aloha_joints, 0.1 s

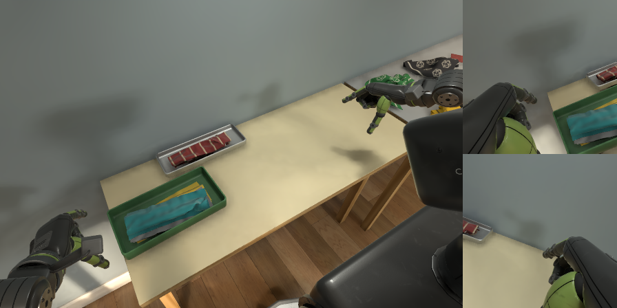R joints 119 103 -110 130 75 -48 42, 412 -352 1005, 25 30 -92, 97 -9 24, 71, tips 15 -12 123, 15 105 124, 7 43 74, -10 40 66, -21 39 59. L joints 34 112 -44 124 91 -20 35, 416 386 999, 25 -30 -92, -97 -8 -24, 72, tips 15 12 123, 15 -105 124, 7 -43 74, -10 -40 66, -22 -39 59. Torso joints 377. Base. Camera 53 259 1515, 59 -32 -74, -50 -87 -2
[0.585, 1.956, -0.772, 2.159, 1.580, -0.343, 0.612, 0.75, 0.015, 0.012, 0.123, 0.015, -0.105, 0.124, 0.007, -0.043, 0.074, -0.010, -0.040, 0.066, -0.022, -0.039, 0.059, 2.077, 1.794, -1.924, 2.261, 1.306, -0.845, 0.732, 0.74, 0.015, -0.012, 0.123, 0.015, 0.105, 0.124, 0.007, 0.043, 0.074, -0.010, 0.040, 0.066, -0.021, 0.039, 0.059, 0.377, 0.000, 0.000, 0.000]

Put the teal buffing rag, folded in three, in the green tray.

done
